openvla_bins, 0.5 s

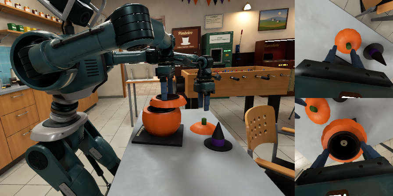R 85 -17 696, 6 97 25, -34 25 -91, 99. L 268 42 786, 6 97 24, 18 23 -96, 43. Base. Camera 350, -6 -97 -24

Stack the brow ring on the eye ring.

129 127 132 127 127 128 206 128 128 128 128 128 128 101 128 128 128
